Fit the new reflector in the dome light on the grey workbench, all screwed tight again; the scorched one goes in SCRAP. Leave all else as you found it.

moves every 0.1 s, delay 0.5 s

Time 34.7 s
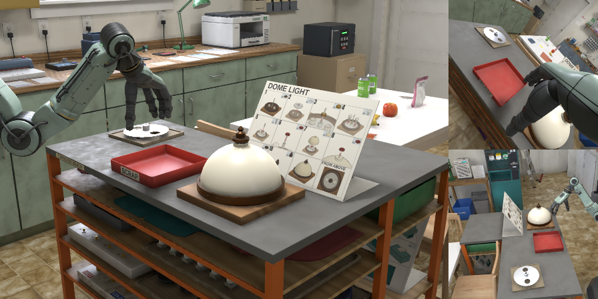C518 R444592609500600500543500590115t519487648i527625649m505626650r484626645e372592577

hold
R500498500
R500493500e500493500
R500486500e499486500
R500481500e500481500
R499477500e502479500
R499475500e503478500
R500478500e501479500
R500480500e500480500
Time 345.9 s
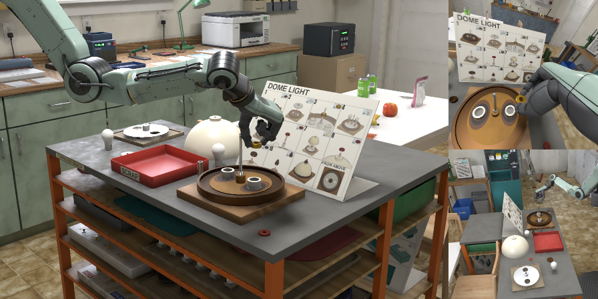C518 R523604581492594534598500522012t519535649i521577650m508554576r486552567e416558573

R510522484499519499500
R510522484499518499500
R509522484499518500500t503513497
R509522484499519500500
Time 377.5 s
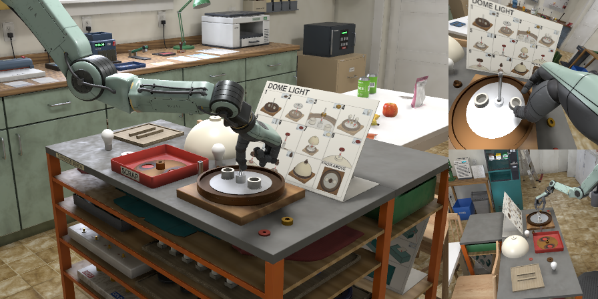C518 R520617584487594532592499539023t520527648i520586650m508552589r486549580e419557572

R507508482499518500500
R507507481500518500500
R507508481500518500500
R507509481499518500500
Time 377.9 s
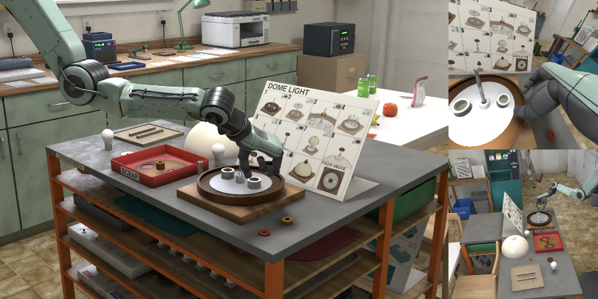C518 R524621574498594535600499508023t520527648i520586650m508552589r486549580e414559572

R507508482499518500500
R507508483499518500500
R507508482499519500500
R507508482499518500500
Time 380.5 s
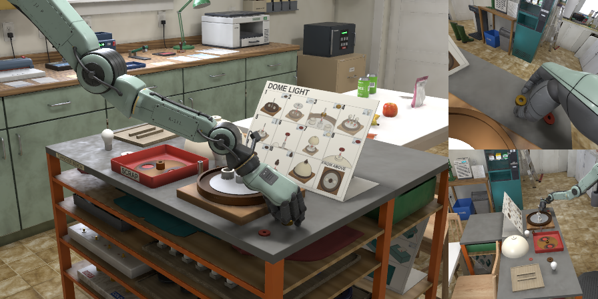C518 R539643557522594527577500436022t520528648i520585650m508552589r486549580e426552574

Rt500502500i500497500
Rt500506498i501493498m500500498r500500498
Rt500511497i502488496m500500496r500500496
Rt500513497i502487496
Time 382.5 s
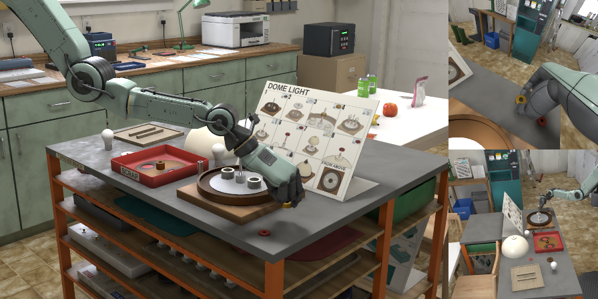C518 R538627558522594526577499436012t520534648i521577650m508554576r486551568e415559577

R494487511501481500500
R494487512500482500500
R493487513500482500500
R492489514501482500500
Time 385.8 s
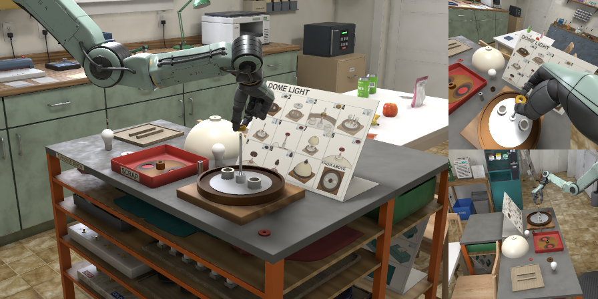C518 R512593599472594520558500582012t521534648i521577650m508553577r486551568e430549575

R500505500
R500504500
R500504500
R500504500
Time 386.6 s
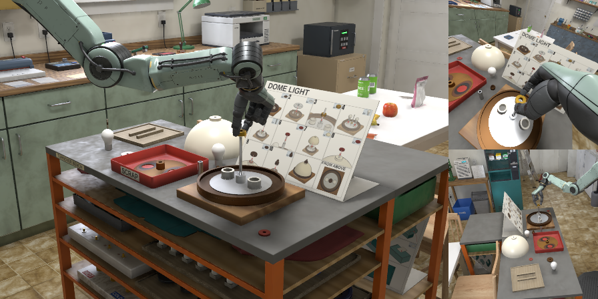C518 R512597599472594520558500582012t521534648i521577650m508553577r486551568e430549575

R500523500
R500529500
R501530500t500507498i500493498
R500530500t500509498i501492498
R500529500t500510497i501490497r500500499
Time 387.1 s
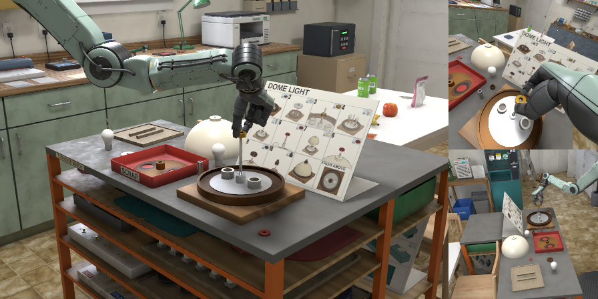C518 R512599599472594520558500582012t521534648i521577650m508553577r486551568e430549575

R500526500t501511497i502489497m500501499
R500522500t502513497i502488497
R500513500i502487497
hold
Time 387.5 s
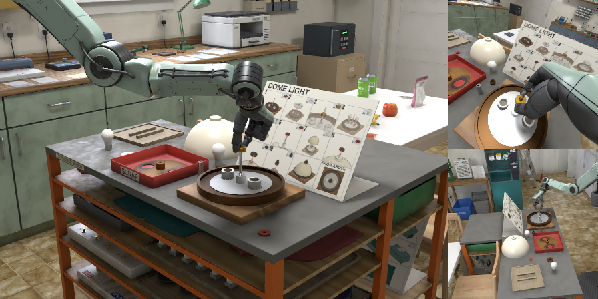C518 R512613599472594520558500582012t520534648i521577650m508553577r486551568e431548575

Rt501511498i501489497
Rt501507499i501494498
Rt501505499i501495499m500500501
R500501500r500500501
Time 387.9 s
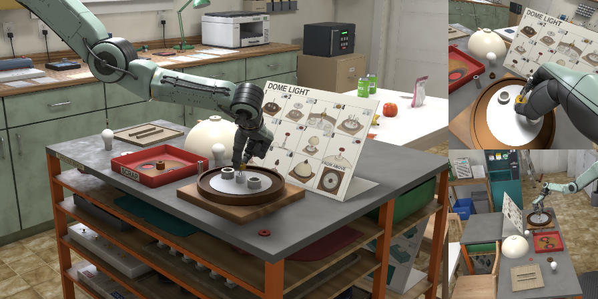C518 R512622599472594520558500582012t520535648i521577650m508554576r486551568e434545574

R500503500m500499502
R501504500
R501503500
hold
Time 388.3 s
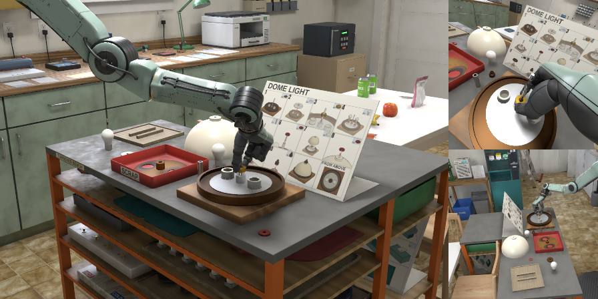C518 R512623599472594520558500582012t520534649i521576650m508554576r486551568e433545575

R500502501t500508498i500494498
Rt500509498i501492498m500501499
Rt500511497i501491497r500500499
R500500500t500513497i501490497 B500500500
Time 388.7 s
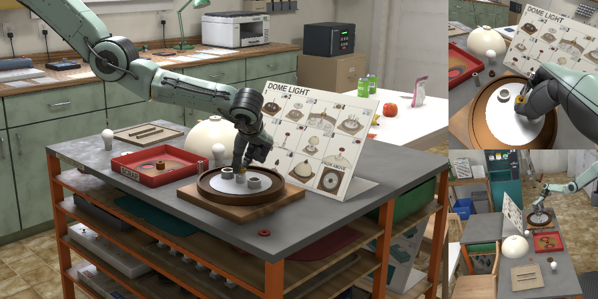C518 R512624599472594520558500582012t521534649i521577650m508553577r486551568e434544574

Ri501489497m500500499
hold
hold
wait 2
R500501500500508500500t501514496i502488496
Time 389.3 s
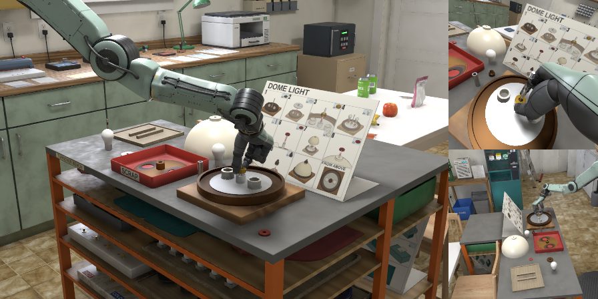C518 R512624599472594520558500582012t521534648i521576650m508554577r486551568e434544574

R499502500500516500500
R498502500500520500500
R498502499500524500500
R498502499500528500500
R498502500500529500500
R498502500500529500500
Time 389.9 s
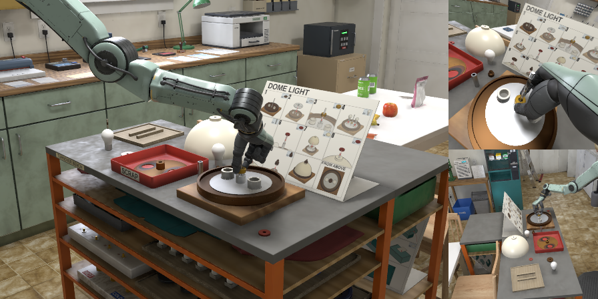C518 R512624599474594522565500576012t521534649i521576650m508554576r486551568e428550575

R498502500500529500500
R498502500500529499500
R498502501500528499500
R498502501500527500500
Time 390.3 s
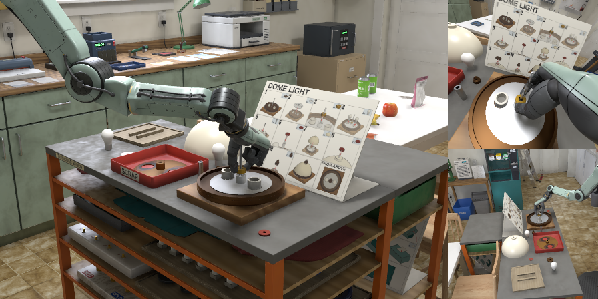C518 R512624598485594531591500542012t521535648i521576650m508554576r486551568e410562579

R498502501500526500500
R498502501499525500500
R499501501499524500500
R499501501500524500500
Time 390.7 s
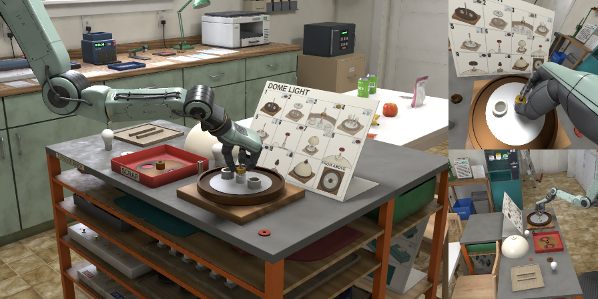C518 R511624598498594534600500504011t520535648i521576650m508554576r486551568e396569584

R499502502500524500500
R499502502499524500500
R499501502499525500500
R499502502499527500500
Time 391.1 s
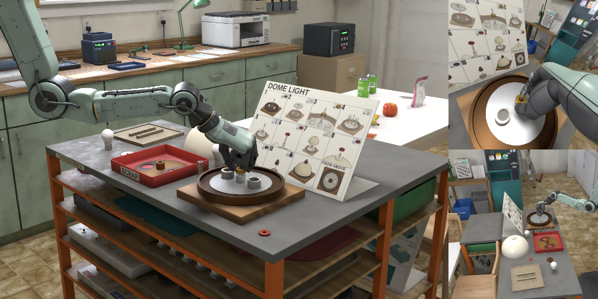C518 R511624598513594532592500462011t520535648i521576650m508554576r486551568e388571588

R499502502499528500500
R499502502500529500500
R500502502500529500500
R500502502499529501500
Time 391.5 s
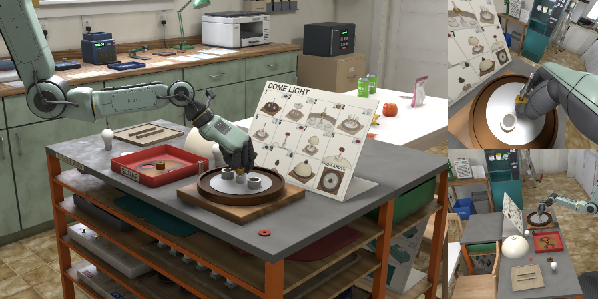C518 R511624598522594526576500434011t520535648i521576650m508554576r486551568e387571591

R500502502499529501500
R500502502500529501500
R500501503500530501500
R501501502500529501500
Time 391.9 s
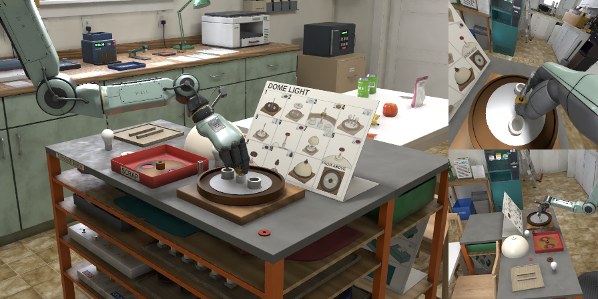C518 R510624599532594515541500409011t520535648i521576650m508554576r486551568e394569596

R501502502500528501500
R501502502500525501500
R501501502500521501500
R501501501500519501500
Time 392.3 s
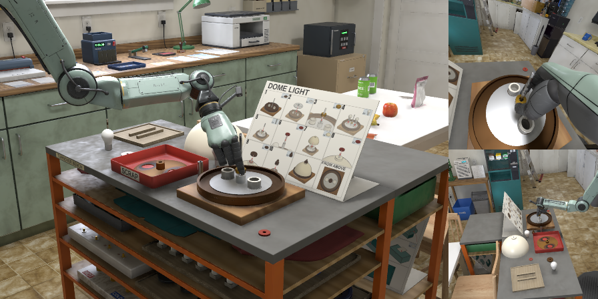C518 R510624599535594497492500400011t520535648i521576650m508554576r486551567e408563603

R501501501500516501500t502509498i501491498
R500501500500510501500t500503500i500497500
Rt500499500i500501500
hold
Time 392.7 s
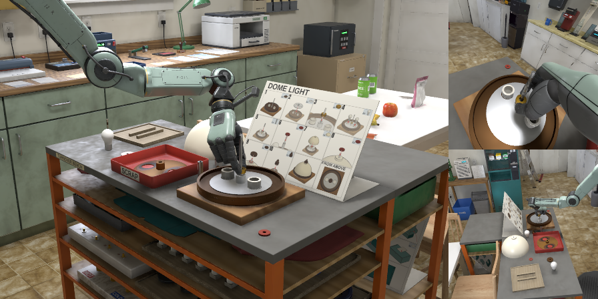C518 R510624599532594486459500409011t520535648i521577650m508554576r486551567e424551610

R500501500501500501500t500499500
Ri500501500
Rt500497500i499504500
Rt500495500i499506500m500499505r500499504
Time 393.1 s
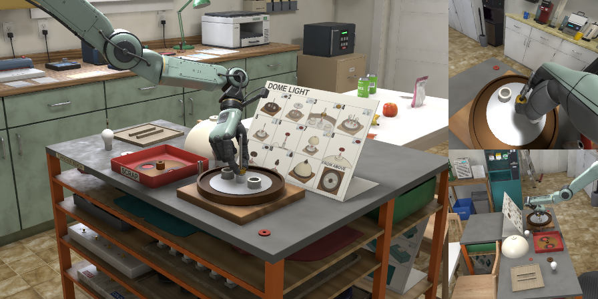C518 R510624599529594480442500418013t519534648i521578650m508554576r486551567e432543612

Rm500498508r500499506
Rm500498509r500499506
Rm500500507r500499507
Rm500501506r500499506
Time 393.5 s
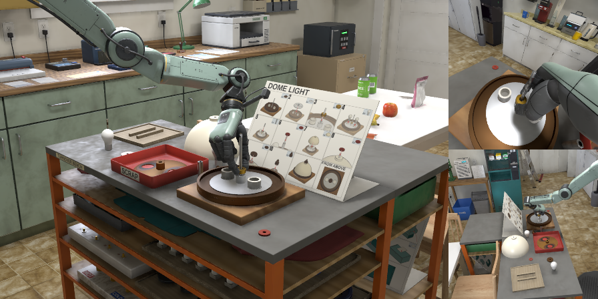C518 R510625599528594480442500418015t519533648i521579650m508554576r486551567e433543612

Rm500500503r500498505
Rm499500503
hold
R499500500500498500500
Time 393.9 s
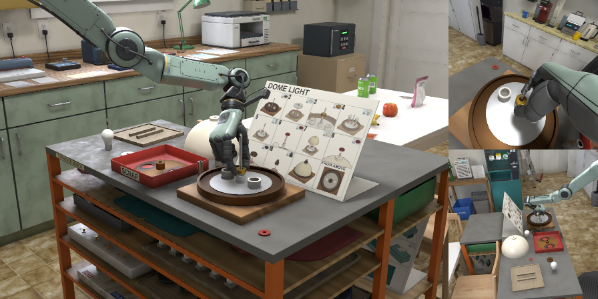C518 R510624599528594480442500418021t519528648i520585650m508552585r486550574e433543612

R499500499500492500500
R499500499500486500500
R498500499500483500500
R499500498500479499500
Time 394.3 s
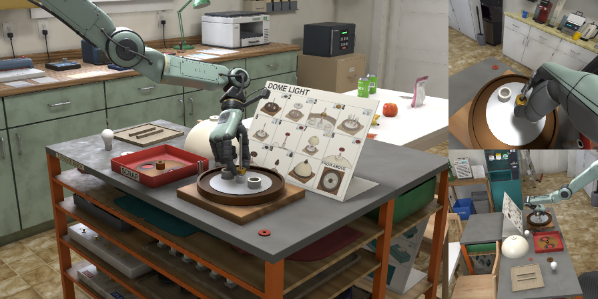C518 R510624600528594480442500418022t519528648i520585650m508552589r486548579e433543612

R499500497500475499500
R499500497500473499500
R500500498500472499500
R500501498500472499500
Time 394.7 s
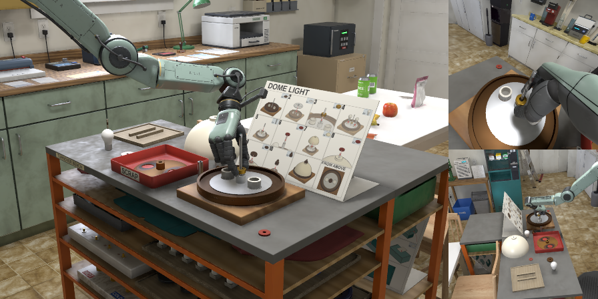C518 R510624599530594485455500410022t519528648i520585650m508552589r486548579e423552609

R500501497500472499500
R501501497500472499500
R501500498500472499500
R501500498500471499500
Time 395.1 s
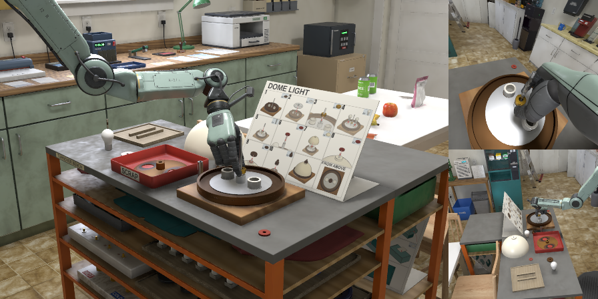C518 R510624599533594500498500400022t519528648i520585650m508552589r486548579e406564602

R502500498500471499500
R502500498501473499500
R502500498501475499500
R502501498501476499500
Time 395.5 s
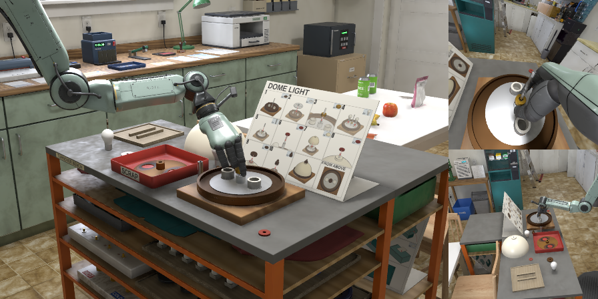C518 R510624599531594512536500407022t519528648i520585650m508552589r486548579e393569595

R502501499501476500500
R502500499501477500500
R503499499501477499500
R503500499500477500500
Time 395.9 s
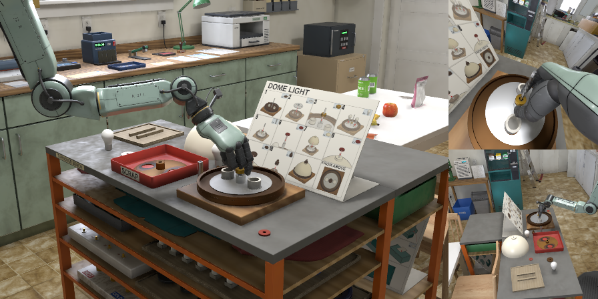C518 R510624598522594525575500434022t519528648i520585650m508552589r486548579e387572590

R502500499500476500500
R502500499501475500500
R503500499501474500500
R503500500501473500500
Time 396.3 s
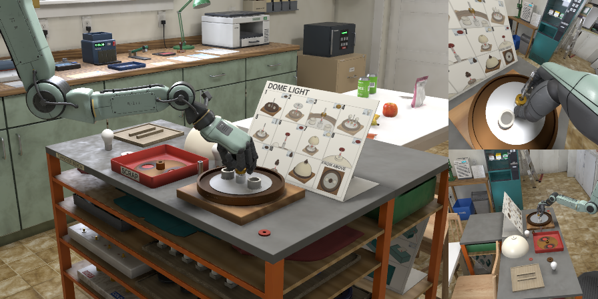C518 R511625598513594531592500461022t519528648i520585650m508552589r486548579e388571587

R502500500501472501500
R502500501500472501500
R503499501500472500500
R502499501501472500500
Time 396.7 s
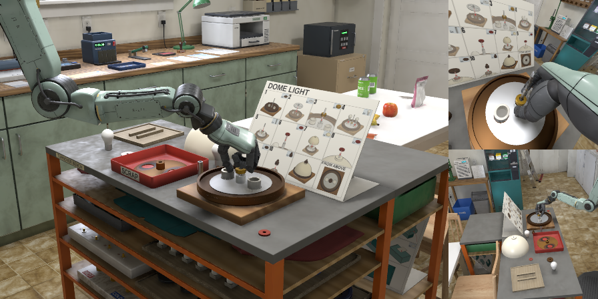C518 R511625598501594534600500498022t519528648i520585650m508552589r486548579e396569584

R502499500500473501500t500502500i500498500
R502500501500475501500t500506500i500494500
R502500502500478501500t501509500i501491500
R501499501500486500500t500503500i500495500
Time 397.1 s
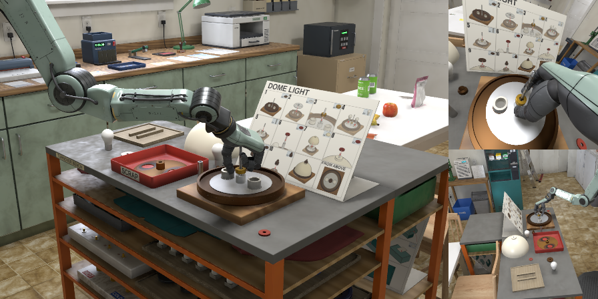C518 R511625599485594530589500545022t519528648i520585650m508552589r486548579e411562579

R500499500500495500500t500503499i500497499m500500499r500500499
Rt501508498i501494498m500500497r500500497
R499499500500501500500t501512497i502489497m501500496r500500496
R500499500500508500500m500500496
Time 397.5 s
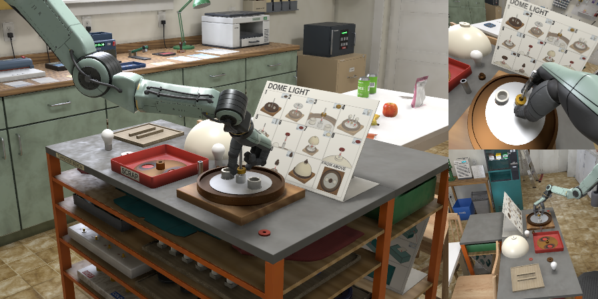C518 R512625599474594522566500575015t519532648i520580650m508552589r486548579e429549575

R500500499500516500500t501512497i501488497m500500496r500500496
R498499499500521500500i501489497m500500496
R498499499500525500500t501513497m500500496r500500497
R498500499500528500500m500500496r500501497
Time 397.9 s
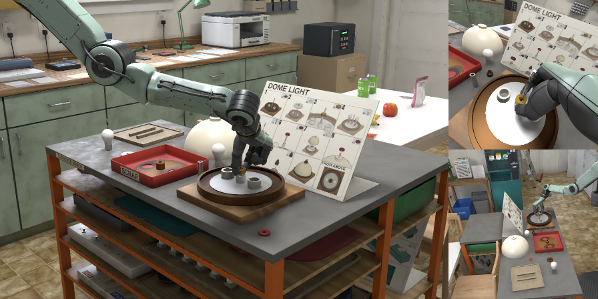C518 R512625599474594521562500578011t519534648i521577649m508552587r486548577e431548575

R498500499500530500500
R498500499500530500500t503512497m500500496r500501497
R498500499500529499500
R498500500500528499500m500501497r500501498
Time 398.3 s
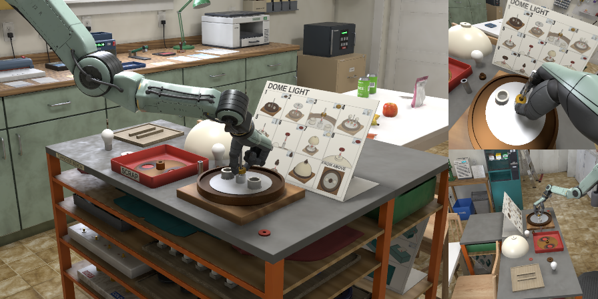C518 R512625599479594527580500560011t519535648i521577649m508552583r486548573e417559577

R498500500500527500500
R498500500500525500500
R498500500500524500500m500501499r500502499
R498500501499524500500
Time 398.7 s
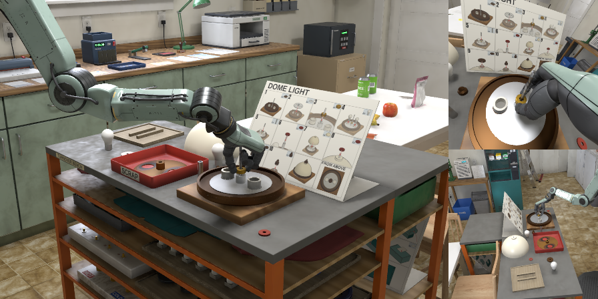C518 R511625598495594534599500513011t519535648i521577649m508552578r486549570e399568582

R498500501499524500500
R498499500500524500500
R499500501500524500500
R499500501500524500500
